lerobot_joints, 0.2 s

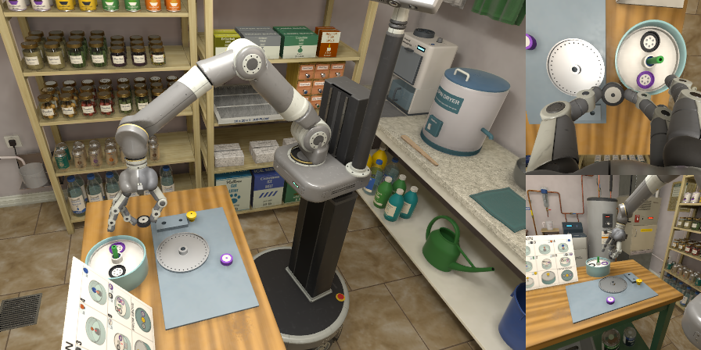R joints 10 37 5 87 -3 62 -17, 691 -1 159, 8 24 -97, 97 -23 2, 37, tips 0 -31 175, 30 94 176, 0 28 178, -30 95 176. Torso joints 827. Base. Camera 846 909 987, -44 -68 -59, -86 50 7
{"j1.pos": 9.7, "j2.pos": 37.3, "j3.pos": 5.0, "j4.pos": 87.1, "j5.pos": -3.1, "j6.pos": 62.3, "j7.pos": -17.5, "grip.pos": 24, "thumb_x.pos": 0.0, "thumb_y.pos": -31.5, "thumb_z.pos": 175.4, "index_x.pos": 30.3, "index_y.pos": 94.2, "index_z.pos": 175.9, "middle_x.pos": 0.0, "middle_y.pos": 28.4, "middle_z.pos": 177.6, "ring_x.pos": -30.3, "ring_y.pos": 95.1, "ring_z.pos": 175.7, "t1.pos": 827.0, "forward.pos": 0.0, "left.pos": 0.0, "turn_left.pos": 0.0}

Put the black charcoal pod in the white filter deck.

{"j1.pos": 7.2, "j2.pos": 42.4, "j3.pos": 5.8, "j4.pos": 76.2, "j5.pos": -6.8, "j6.pos": 69.2, "j7.pos": -19.7, "grip.pos": 14, "thumb_x.pos": 0.0, "thumb_y.pos": -17.3, "thumb_z.pos": 171.1, "index_x.pos": 30.3, "index_y.pos": 94.3, "index_z.pos": 175.8, "middle_x.pos": 0.0, "middle_y.pos": 6.5, "middle_z.pos": 170.2, "ring_x.pos": -30.3, "ring_y.pos": 94.9, "ring_z.pos": 175.8, "t1.pos": 827.0, "forward.pos": 0.0, "left.pos": 0.0, "turn_left.pos": 0.0}
